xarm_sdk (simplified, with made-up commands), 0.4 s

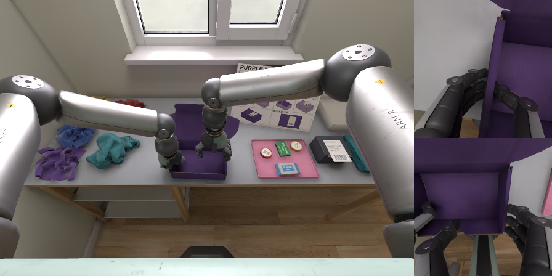R 511 -26 877, 1 -1 -100, 1 -100 1, 82, tips 0 -51 146, 23 49 147, 0 48 147, -23 49 147. L 524 155 791, 26 10 -96, 3 -99 -10, 4, tips 0 21 142, 23 1 145, 0 0 144, -23 -1 144. Base. Head 0 52. Camera 127 0 1479, 61 0 -79, 0 -100 0
right.set_servo_cartesian([510.7, -26.3, 876.6, 179.3, -0.5, 0.8])
right.set_gripper_position(550)
right.move_thumb(0.0, -51.0, 145.5)
right.move_index(23.0, 49.0, 146.9)
right.move_middle(0.0, 48.4, 146.7)
right.move_ring(-23.0, 48.6, 146.8)
left.set_servo_cartesian([524.0, 155.5, 791.0, -174.0, -15.4, 0.0])
left.set_gripper_position(24)
left.move_thumb(0.0, 20.8, 141.9)
left.move_index(23.0, 0.9, 145.4)
left.move_middle(0.0, -0.4, 144.3)
left.move_ring(-23.0, -1.4, 144.4)
base.move(0.0, 0.0, 0.0)
head.move(-0.1, 52.0)

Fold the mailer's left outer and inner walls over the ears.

right.set_servo_cartesian([512.4, -26.2, 875.6, 179.3, -0.4, 0.8])
right.set_gripper_position(552)
right.move_thumb(0.0, -50.9, 145.6)
right.move_index(23.0, 49.4, 146.9)
right.move_middle(0.0, 47.9, 146.5)
right.move_ring(-23.0, 48.6, 146.7)
left.set_servo_cartesian([526.4, 154.0, 785.7, -173.9, -15.2, 0.2])
left.set_gripper_position(51)
left.move_thumb(0.0, 23.2, 142.0)
left.move_index(23.0, -1.2, 145.0)
left.move_middle(0.0, -2.4, 143.8)
left.move_ring(-23.0, -3.4, 143.9)
head.move(-0.2, 51.9)
